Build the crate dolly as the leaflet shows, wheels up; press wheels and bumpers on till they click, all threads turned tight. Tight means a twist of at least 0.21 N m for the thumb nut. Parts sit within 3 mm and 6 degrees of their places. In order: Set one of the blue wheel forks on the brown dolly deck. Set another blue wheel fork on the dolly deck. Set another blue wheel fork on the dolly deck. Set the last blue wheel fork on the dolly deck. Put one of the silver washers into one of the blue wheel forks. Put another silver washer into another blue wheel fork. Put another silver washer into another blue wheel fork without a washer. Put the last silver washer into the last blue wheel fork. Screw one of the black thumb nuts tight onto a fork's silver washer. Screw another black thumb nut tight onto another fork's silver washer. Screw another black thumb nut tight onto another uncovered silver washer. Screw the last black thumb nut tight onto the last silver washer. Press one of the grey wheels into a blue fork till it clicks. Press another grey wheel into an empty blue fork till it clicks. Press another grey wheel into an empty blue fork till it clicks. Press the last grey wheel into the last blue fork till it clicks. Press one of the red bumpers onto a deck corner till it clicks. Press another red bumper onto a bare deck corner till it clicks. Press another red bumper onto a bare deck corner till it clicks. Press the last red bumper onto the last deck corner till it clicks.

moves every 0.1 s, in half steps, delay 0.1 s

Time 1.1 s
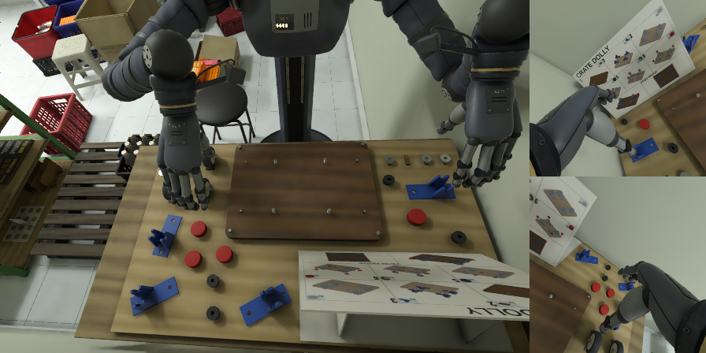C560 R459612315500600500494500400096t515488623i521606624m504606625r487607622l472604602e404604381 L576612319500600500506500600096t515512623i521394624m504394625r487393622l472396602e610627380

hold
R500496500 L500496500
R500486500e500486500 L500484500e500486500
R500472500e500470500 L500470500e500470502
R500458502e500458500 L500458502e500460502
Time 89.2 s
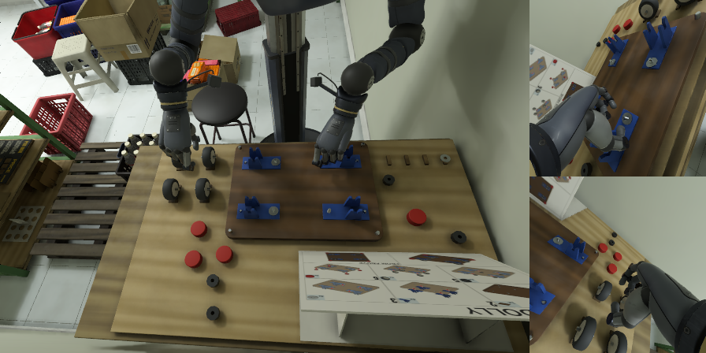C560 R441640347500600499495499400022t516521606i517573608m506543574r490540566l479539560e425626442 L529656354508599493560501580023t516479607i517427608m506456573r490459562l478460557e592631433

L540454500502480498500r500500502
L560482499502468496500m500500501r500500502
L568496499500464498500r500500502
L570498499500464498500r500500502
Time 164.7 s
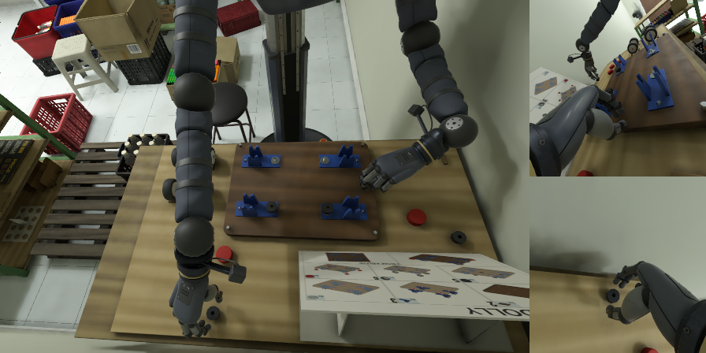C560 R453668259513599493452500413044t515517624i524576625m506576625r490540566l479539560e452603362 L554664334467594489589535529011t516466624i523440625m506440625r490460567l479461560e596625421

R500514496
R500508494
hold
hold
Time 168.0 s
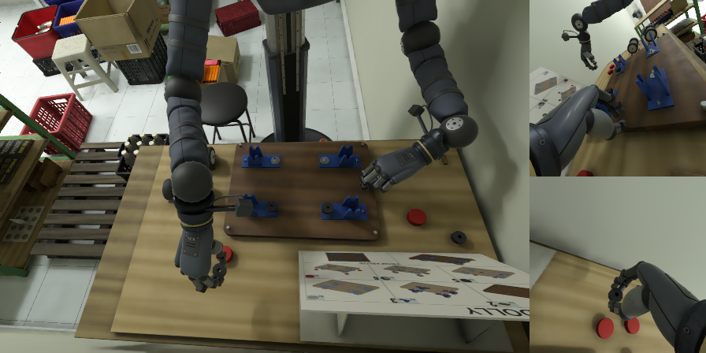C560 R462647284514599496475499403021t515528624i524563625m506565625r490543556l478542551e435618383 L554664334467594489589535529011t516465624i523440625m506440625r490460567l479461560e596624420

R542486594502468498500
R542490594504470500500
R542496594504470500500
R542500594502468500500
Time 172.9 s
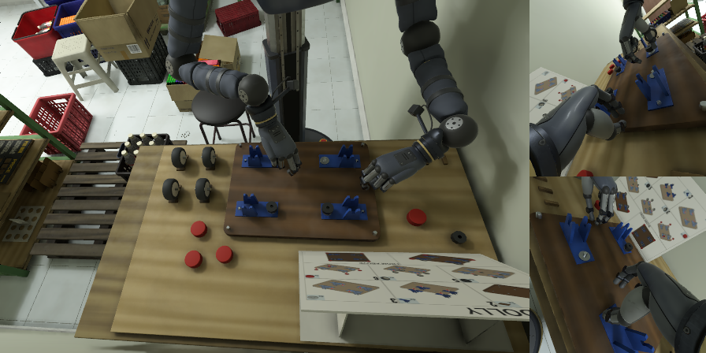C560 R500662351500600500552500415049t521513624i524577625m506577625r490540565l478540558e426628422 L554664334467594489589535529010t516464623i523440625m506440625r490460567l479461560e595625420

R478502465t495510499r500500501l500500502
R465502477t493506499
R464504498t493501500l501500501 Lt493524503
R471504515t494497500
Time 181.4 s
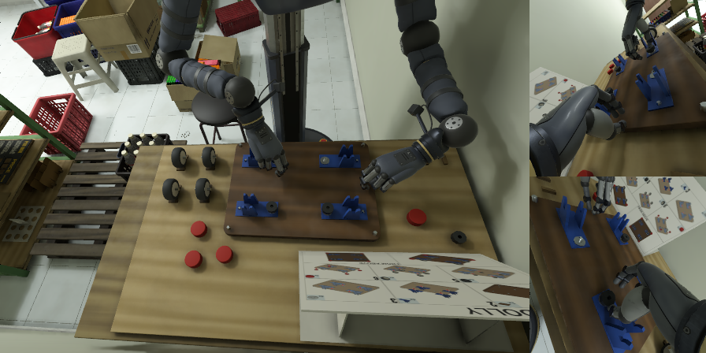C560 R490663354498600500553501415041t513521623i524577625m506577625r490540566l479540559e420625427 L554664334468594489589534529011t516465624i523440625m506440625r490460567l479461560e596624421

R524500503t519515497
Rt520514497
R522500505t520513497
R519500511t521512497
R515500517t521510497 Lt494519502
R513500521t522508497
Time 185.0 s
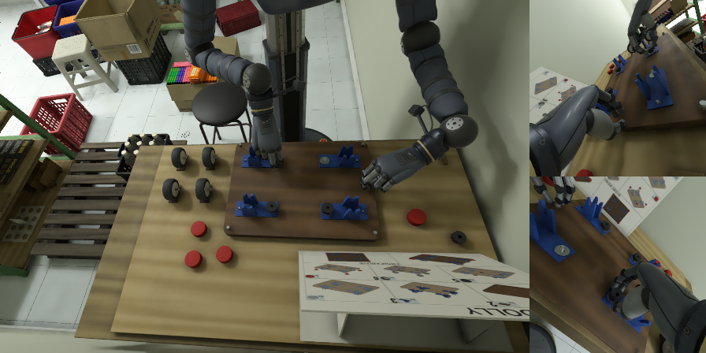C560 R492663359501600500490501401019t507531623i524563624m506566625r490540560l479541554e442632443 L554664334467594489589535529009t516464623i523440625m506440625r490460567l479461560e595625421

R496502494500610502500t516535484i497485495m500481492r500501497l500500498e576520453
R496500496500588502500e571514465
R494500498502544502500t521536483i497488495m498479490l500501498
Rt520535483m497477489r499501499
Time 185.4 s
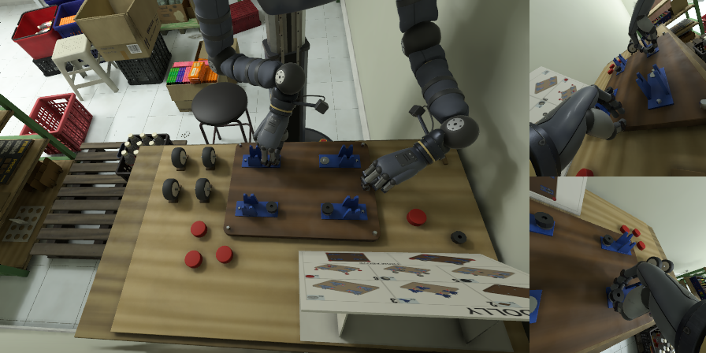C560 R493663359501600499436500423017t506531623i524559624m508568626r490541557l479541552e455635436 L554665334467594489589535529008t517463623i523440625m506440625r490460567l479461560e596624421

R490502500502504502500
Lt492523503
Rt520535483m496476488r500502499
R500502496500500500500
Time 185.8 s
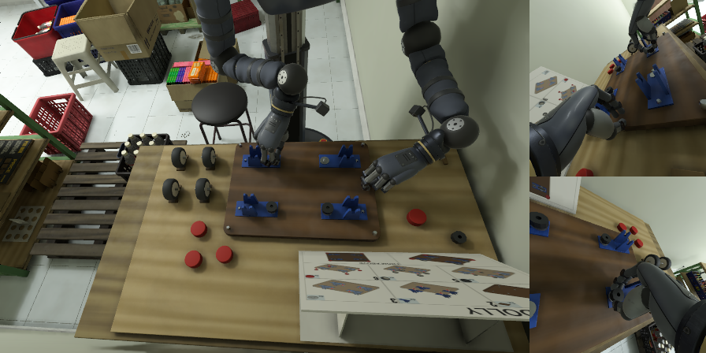C560 R493663359500600500436500423018t508531623i524560624m509568625r490542556l478542551e455635436 L554665334467594489589535529009t517463623i523440625m506440625r490460567l479461560e596624421

Rt521535483m496475488
hold
Lt493522503
hold
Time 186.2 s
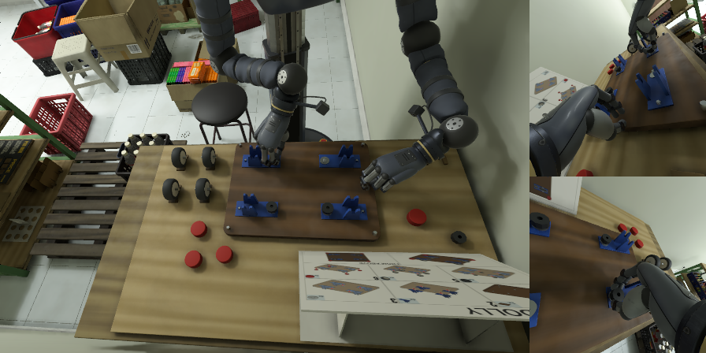C560 R493663359500600499436500423018t510531623i524560624m510568625r490543556l478542551e455635436 L554664334467594489589535529010t516464623i523440625m506440625r490460567l479461560e596624420

R502502496500500500500
hold
Rt520536482m495474487
Lt493521503
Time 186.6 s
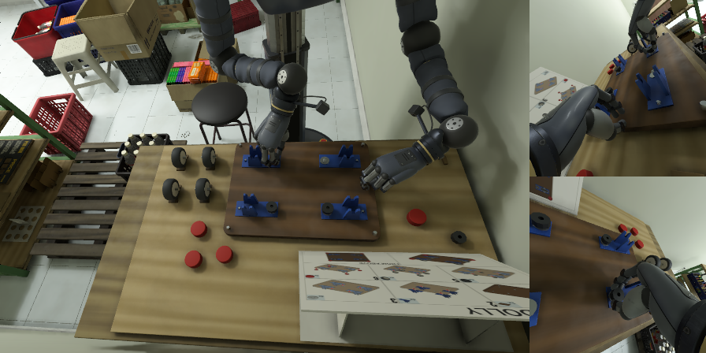C560 R493663359500600499437499422018t511531623i524560624m508569625r490543556l478542551e455635436 L554664334467594489589535529010t516464623i523440625m506440625r490460567l479461560e596624421

Rt516529487i498490496m496477489
R500502496t507512497i499496499m499491497
Rt500499500i500501500m501500500
Rt500498500i500502500m501502500 Lt493521503
Rt501497500i500503500m501503500
Rt501497500i500504500m501503500 Lt493521503
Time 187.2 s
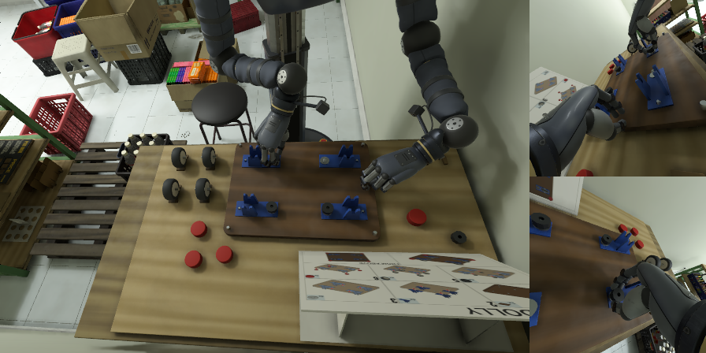C560 R493663359501600499437499422023t510528623i525562624m510571626r490543556l478542551e455635436 L554664334467594489589535529010t516464623i523440625m506440625r490460567l479461560e596624421

Rt503494501i499507501m499504500r500499502l500500502
Rt503495501i499508501m497501500r500498506l501498505
R502502496502496500500t503497501m497498500r500499504l500499503
R496502496502462502500t502499500i500501500r500497504l501498505
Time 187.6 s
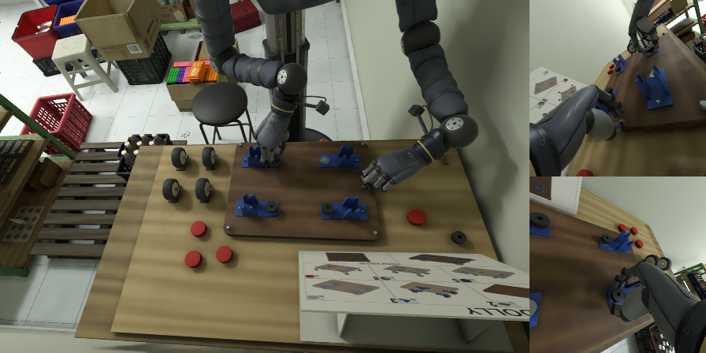C560 R493663359501600499437500422034t513523624i524571625m508573626r490541561l478540555e455635436 L554664334467594489589535529010t516464623i523440625m506440625r490460567l479461560e596624421

R490502496502418502500t502500500m499498500r500498504e382480493
R492502496502396500500i500499500e349464477
R498502496502390498500l500500502e346446459
R502502496502390498500r500501502
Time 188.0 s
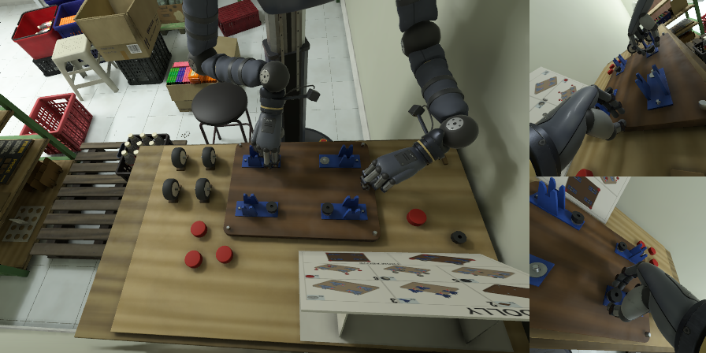C560 R491663359499600500503500400033t515523624i524570625m507571626r490539564l479539559e427628431 L554664334467594489589535529010t516464623i523440625m506440625r490460567l479461560e596624421

R504500496500396498500 L504528500t494520503
R502500496500432498500
hold
hold
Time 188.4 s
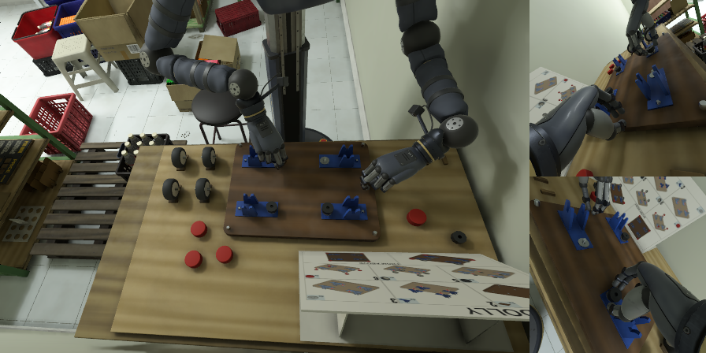C560 R491663359500600500551500414033t515523624i524570625m507571626r490540566l479539560e409617421 L554664334467594489589535529010t516464623i523440625m506440625r490460567l479461560e596624421

R502502496500498500500
hold
hold
Rt500503500i500497500m500496499 Lt494521503
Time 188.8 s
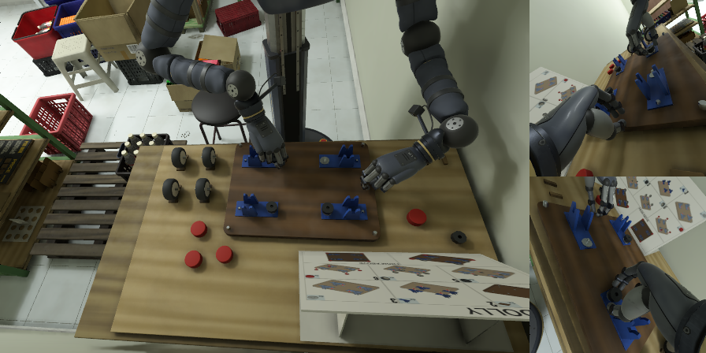C560 R491663359500600500552500415033t515523624i524570625m507571626r490540566l479539560e409617421 L554664334467594489589535529009t516464623i523440625m506440625r490460567l479461560e596624421

Rt500505500i500496500m500494499
Ri500496500m500495500
Rt500504500i500496500m500496500
Rt500499500i500496500m500501500
Rt500501500i499500500m500499500
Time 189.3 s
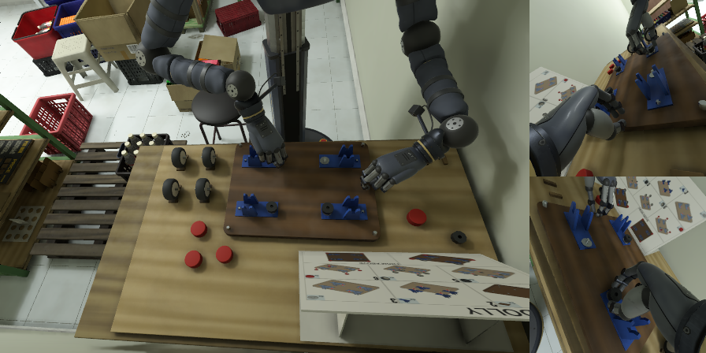C560 R491663359500600500552500415025t515526624i523566625m507566625r490540566l479539560e409617421 L554664334467594489589535529009t516464623i523440625m506440625r490460567l479461560e596624421

Rt501514496i499495498m499493497r500500499l500500499 Lt495522503
Rt502526491i498488496m499487495r500500497l501500497
R502502496502506500500t503527491i499487496m499487495
R502502494502542500500i498487496m500487495r500500497l501501497e543536530
R502502494500584500500t503526491i498487496m500486495r500500497l501500498
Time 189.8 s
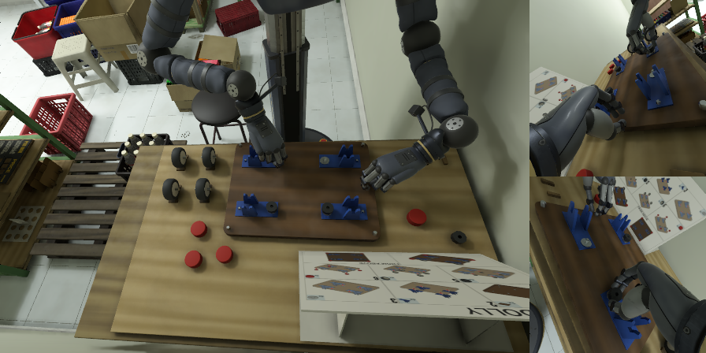C560 R491663359500600500540500409021t514529624i524564625m506565625r490540563l479540557e413620423 L554664334467594489589535529010t516464623i523440625m506440625r490460567l479461560e596624421

R502502494500604502500t505530488i498487496m499484494l500500498
R500502494500604502500t510534486i497486495m499482492r500500497l500500498e640560554
R498502496500570502500t515535484i496484494m499480491l500500498
R500500496m499482491r500501497l500501498
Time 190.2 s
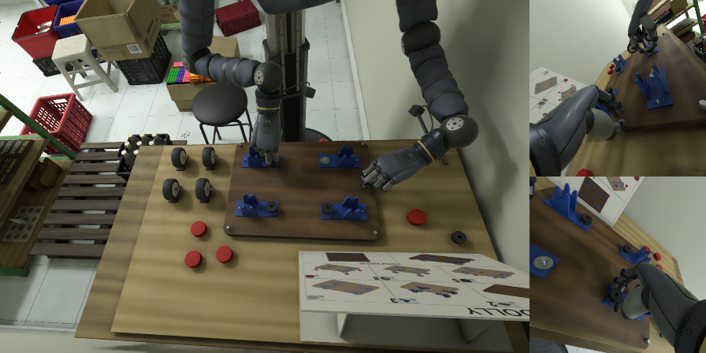C560 R491663359501600500474500404017t504532622i524562625m508565625r490540559l479540554e438632435 L554664334467594489589535529009t517464623i523440625m506440625r490460567l479461560e595624421

R500500496t519533485m498481491l500501498
Rt521534485i497484494l500501498
Rt518528489i498487495m498484493 Lt494521503
Rt507511498i499495499m498494498l500500501
R502498496t499500500i499501500m499501500r500500501
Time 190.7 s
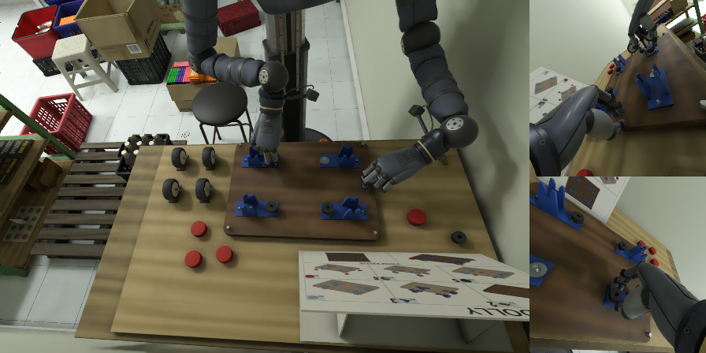C560 R491663359500600500473500404017t505532623i525562625m508565625r490541557l478541552e439632435 L554664334467594489589535529009t516464623i523440625m506440625r490460567l479461560e596624421

R502500496t499498500i499502500m500502500
Rt500497500i499503500m501503500 Lt493521503
Rt501497500i500504500m500504500
Rt506488501i500512500m499510500r500500502l501499502
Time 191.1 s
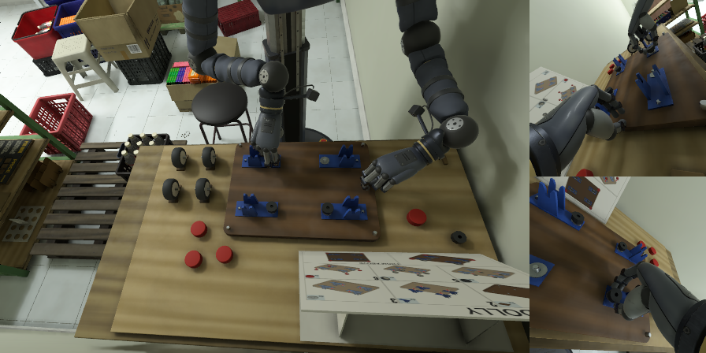C560 R491662359500600500472500404024t504528623i524566625m508569625r490541558l478541553e439632435 L554664334467594489589535529009t516464623i523440625m506440625r490460567l479461560e596624421

Rt508488501i500513500l501498503
Rt508491501i500508500m499506500r499501504l500499502
Rt505496501r499500504l500500502
R500500496t504506501i500497501m499496500r500499505l500500504 L502524500t494526503i500495500m500495500
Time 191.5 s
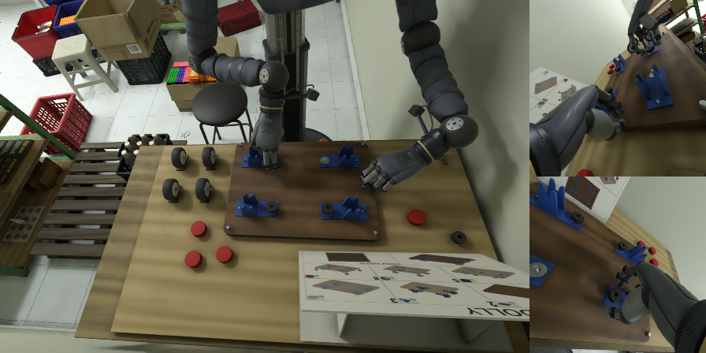C560 R491662359500600500472500404046t512516624i524578625m507577625r490541562l478539556e439632435 L554664334467594489589535529009t516464623i523440625m506440625r490460567l479461560e596624421

R500478496t503514500i500489500m499488500r500499504 L502500500t495537501i500487500m500487500
R500452496t502514500i500488500m500488500 L504474498502498500500t495542500i500485500m500485500
R496432492t501511500i500487500m500488500 L516472491504486502500t497539498
R487424487500498500500t500504500i500495500m500494500 L521478485504472504500t502501499
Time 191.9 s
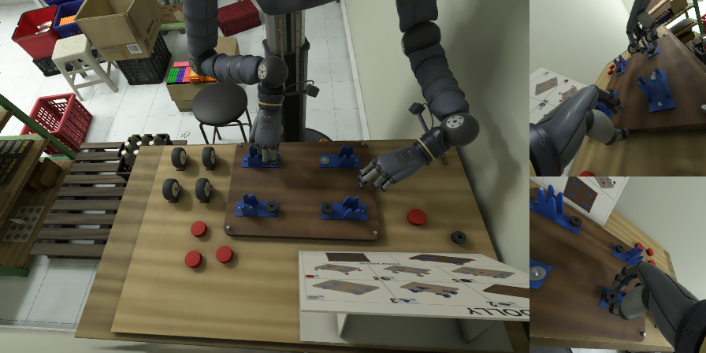C560 R491655358500600500472500404022t515529625i524567625m506566626r490540566l478539559e441633433 L554661334468594490589534531057t511498625i523426625m506426625r490460567l479461560e597625422

R461446470500492500500t500503500i499495500m500496500e476494461 L523490485506466502500t503483501
R434480449500486500500t500508497i499495498m500495498r500500499e442482466 L521494481506464502500t503480501
R421504437500484500500t500501500i500498500m500499500r501500500e429476477 L519498479506464502500t502488500
R421514437500486500500r501500500e431472485 L521498479506464502500
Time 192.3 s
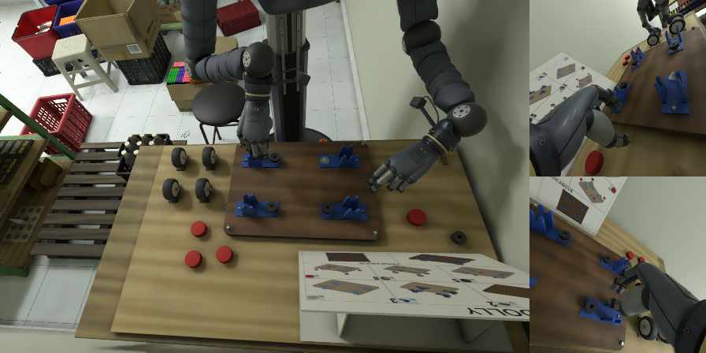C560 R481646350500600500480500402008t516536623i523559625m506559625r490540566l478539559e431630426 L560659330469594486577534554048t514486625i523424625m506424625r490460567l479461560e597626426

R425524441500486500500r500500501 L525498481506464504500
R434532447500486500500r499500500 L525498483506464504500t500499500
R450544460498490500500 L523498481506464502500
R467550475498494500500 L521500479508464502500
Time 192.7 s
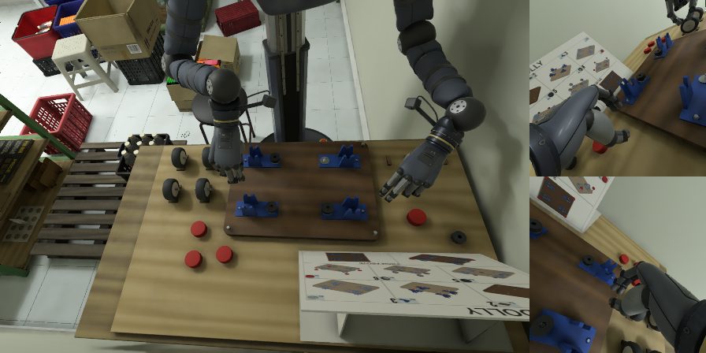C560 R465652337500600501490501401012t515533625i524561626m506560626r490540566l479539559e420625424 L565658325471594482558532575045t515483625i523424625m506424625r490460567l479461560e595628429

R483534489 L523500481508464502500e500502506
L523498481506464502500e506500506
L525500481506464502500e500502504
R502500502 L523500481506464502500e502500500
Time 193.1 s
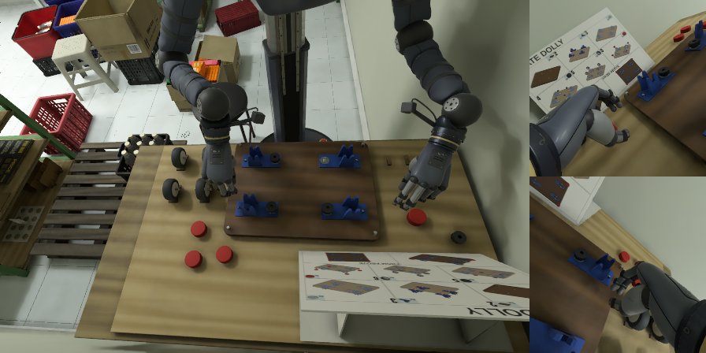C560 R462658335500600500492500400012t515533625i524561626m506560626r490540566l479539559e419624425 L570658321475595480535528590045t515483625i523424625m506424625r490460567l479461560e595628430

L521500481506466502500e494500496
L521500481506466502500e490500494
L521502481508464504500e498498490
L523500479508464502500e505494488
